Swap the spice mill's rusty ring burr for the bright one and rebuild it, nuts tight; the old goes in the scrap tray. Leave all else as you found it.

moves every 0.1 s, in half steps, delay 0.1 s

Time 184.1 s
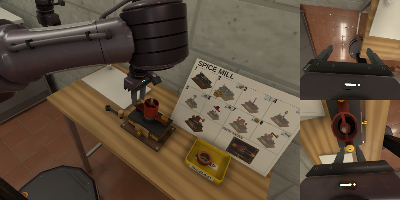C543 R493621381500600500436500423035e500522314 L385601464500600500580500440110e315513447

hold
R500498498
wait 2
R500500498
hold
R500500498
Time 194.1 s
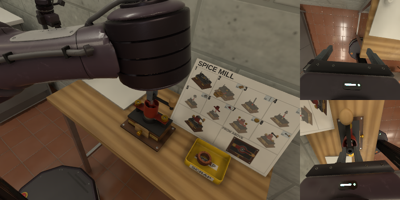C543 R507606371500600500441500419023e498519300 L384601464500600500580500440110e315513447

R498504500
R498506500
R498508498
R498508498
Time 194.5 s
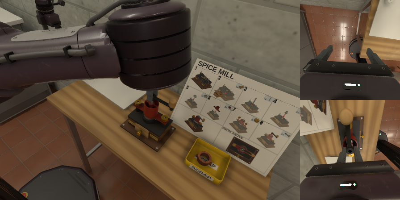C543 R507607372500600500441500419023e498520300 L385601464500600500580500440110e315513447

R498508498
hold
hold
hold
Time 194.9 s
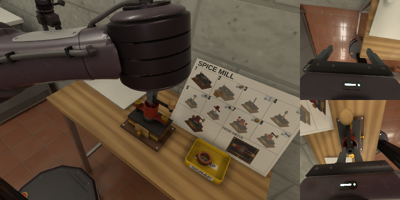C543 R507609372500600500441500419023e499520301 L385601464500600500580500440110e315513447

hold
hold
R495498497
hold
R498498498
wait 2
R500506498
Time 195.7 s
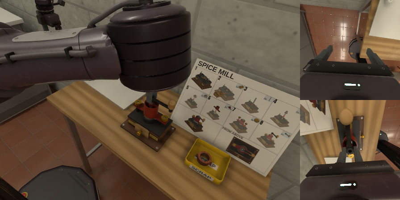C543 R506609372500600500441500419023e499520300 L385601464500600500580500440110e315513447

R500514498
R498516498
R498514498500500500519
R498508498
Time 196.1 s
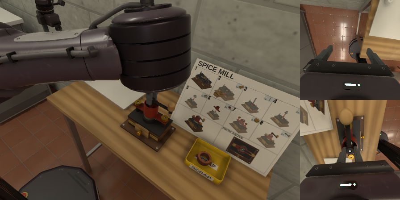C543 R506612372500600500441500419023e499522301 L385601464500600500580500440110e315513447

hold
hold
hold
hold
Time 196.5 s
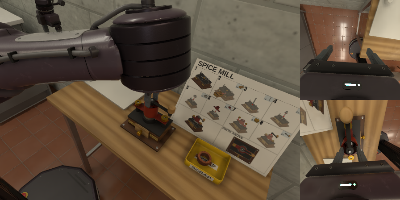C543 R506613372500600500441500420042e499522301 L385601464500600500580500440110e315513447

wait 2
R498472498
R498446498500498500540
R491430498500498500540
R483426495500500500540e493474495
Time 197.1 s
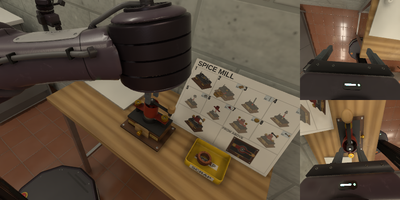C543 R506607372500600500441500419042e499520300 L385601464500600500580500440110e315513447

R462440494500500500540e492476493
R438460489500500500538e492480493
R421478486e493484495
R415490485e494484499
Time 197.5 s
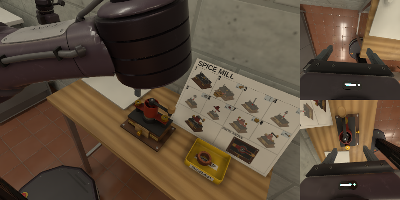C543 R496594370500600501441501419098e496515296 L385601464500600500580500440110e315513447

R428496489e493480504
R447496491e495484505
R472498494
R491498498
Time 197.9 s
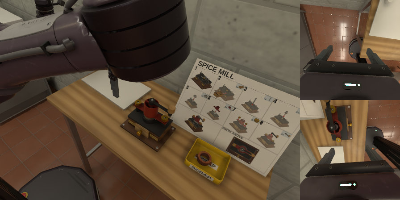C543 R483593368501600500441501419100e495513296 L384601464500600500580500440110e315513447

hold
R500500498
hold
hold
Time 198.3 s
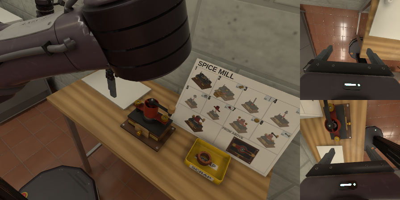C543 R482593368500600500441500419100e495512296 L385601464500600500580500440110e315513447

hold
hold
hold
hold
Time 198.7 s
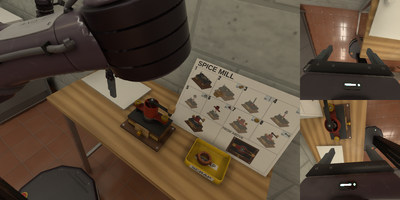C543 R482593368500600500441500419100e495513296 L384601464500600500580500440110e315513447

hold
hold
hold
hold
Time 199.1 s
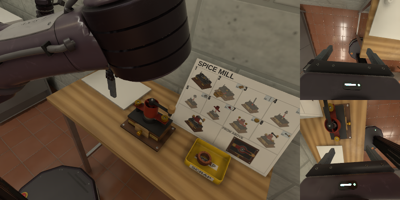C543 R482593368500600500441500419100e495513296 L385601464500600500580500440110e315513447

done
